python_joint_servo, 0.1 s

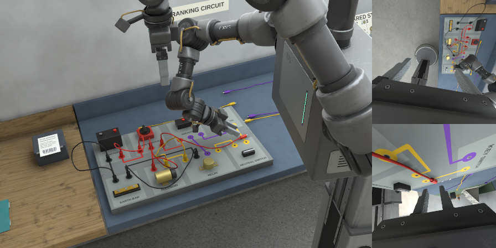R joints 68 46 -125 100 -75 15 138, 189 -401 81, -77 -5 -64, 6 -100 0, 28. L joints 153 -16 -129 81 -31 67 -157, 451 -79 590, 0 0 -100, 0 -100 0, 110. Torso joints 934. Base. Camera 470 828 1135, -6 -78 -63, -99 12 -5
right.servo_j([1.185, 0.805, -2.176, 1.745, -1.316, 0.254, 2.407])
right.gripper.move(0.028)
left.servo_j([2.668, -0.278, -2.258, 1.412, -0.535, 1.173, -2.738])
left.gripper.move(0.110)
torso.move(0.934)
base.move(0.000, 0.000, 0.000)

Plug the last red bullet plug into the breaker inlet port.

right.servo_j([1.160, 0.782, -2.189, 1.752, -1.309, 0.211, 2.400])
